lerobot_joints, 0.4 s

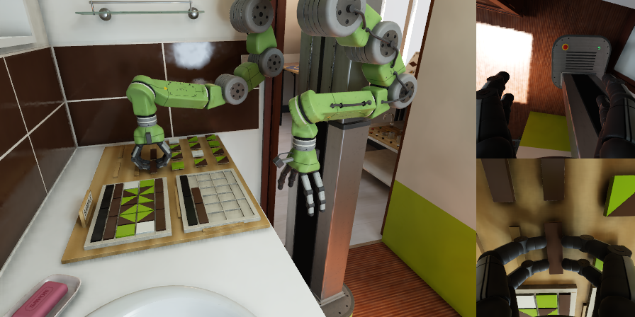R joints -8 -23 73 52 134 128 -28, 469 -145 22, 0 0 -100, -98 17 0, 17, tips 18 -18 129, 18 15 130, -18 16 130, -18 -17 130. L joints 2 -63 11 146 142 115 -130, 125 199 6, 0 0 -100, 0 -100 0, 126, tips 18 74 147, 18 -74 147, -18 -74 147, -18 74 147. Torso joints 730. Base. Camera 582 801 456, -37 -83 -41, -91 41 -2
{"right_j1.pos": -7.7, "right_j2.pos": -22.7, "right_j3.pos": 72.6, "right_j4.pos": 52.3, "right_j5.pos": 134.2, "right_j6.pos": 128.1, "right_j7.pos": -28.1, "right_grip.pos": 13, "right_thumb_x.pos": 18.4, "right_thumb_y.pos": -18.0, "right_thumb_z.pos": 129.4, "right_index_x.pos": 18.4, "right_index_y.pos": 14.9, "right_index_z.pos": 129.5, "right_middle_x.pos": -18.4, "right_middle_y.pos": 15.7, "right_middle_z.pos": 130.4, "right_ring_x.pos": -18.4, "right_ring_y.pos": -16.8, "right_ring_z.pos": 130.3, "left_j1.pos": 2.3, "left_j2.pos": -63.3, "left_j3.pos": 10.5, "left_j4.pos": 146.4, "left_j5.pos": 142.0, "left_j6.pos": 114.7, "left_j7.pos": -130.3, "left_grip.pos": 100, "left_thumb_x.pos": 18.4, "left_thumb_y.pos": 74.0, "left_thumb_z.pos": 146.6, "left_index_x.pos": 18.4, "left_index_y.pos": -74.1, "left_index_z.pos": 146.5, "left_middle_x.pos": -18.4, "left_middle_y.pos": -74.1, "left_middle_z.pos": 146.5, "left_ring_x.pos": -18.4, "left_ring_y.pos": 74.1, "left_ring_z.pos": 146.5, "t1.pos": 729.9, "forward.pos": 0.0, "left.pos": 0.0, "turn_left.pos": 0.0}

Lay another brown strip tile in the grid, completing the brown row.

{"right_j1.pos": -9.3, "right_j2.pos": -25.0, "right_j3.pos": 76.1, "right_j4.pos": 53.5, "right_j5.pos": 131.9, "right_j6.pos": 131.5, "right_j7.pos": -28.7, "right_grip.pos": 1, "right_thumb_x.pos": 18.4, "right_thumb_y.pos": -16.0, "right_thumb_z.pos": 128.4, "right_index_x.pos": 18.4, "right_index_y.pos": 9.9, "right_index_z.pos": 127.6, "right_middle_x.pos": -18.4, "right_middle_y.pos": 8.7, "right_middle_z.pos": 127.4, "right_ring_x.pos": -18.4, "right_ring_y.pos": -8.8, "right_ring_z.pos": 126.3, "left_j1.pos": 2.5, "left_j2.pos": -63.3, "left_j3.pos": 10.5, "left_j4.pos": 146.4, "left_j5.pos": 142.1, "left_j6.pos": 114.6, "left_j7.pos": -130.4, "left_grip.pos": 100, "left_thumb_x.pos": 18.4, "left_thumb_y.pos": 74.0, "left_thumb_z.pos": 146.6, "left_index_x.pos": 18.4, "left_index_y.pos": -74.1, "left_index_z.pos": 146.5, "left_middle_x.pos": -18.4, "left_middle_y.pos": -74.1, "left_middle_z.pos": 146.5, "left_ring_x.pos": -18.4, "left_ring_y.pos": 74.1, "left_ring_z.pos": 146.5, "t1.pos": 729.8, "forward.pos": 0.0, "left.pos": 0.0, "turn_left.pos": 0.0}
